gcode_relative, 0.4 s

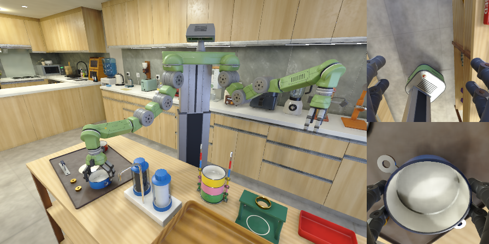R 454 -627 39, 0 0 -100, 13 99 0, 102, tips 18 -59 146, 18 59 146, -18 60 147, -18 -59 146. L 599 426 335, 0 0 -100, 60 -80 0, 115, tips 19 66 147, 18 -65 147, -18 -65 147, -18 65 147. Base. Camera 1241 -318 642, -92 15 -37, 16 99 1

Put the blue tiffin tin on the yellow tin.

T1 G91 G1 X-0.1 Y-0.2 Z5.8 A0.0 B0.0 C0.0 S83.2
T1 M100 (thumb) 0.0 9.3 1.7
T1 M100 (index) 0.0 -19.6 0.8
T1 M100 (middle) 0.0 -19.1 0.9
T1 M100 (ring) 0.0 20.5 0.8
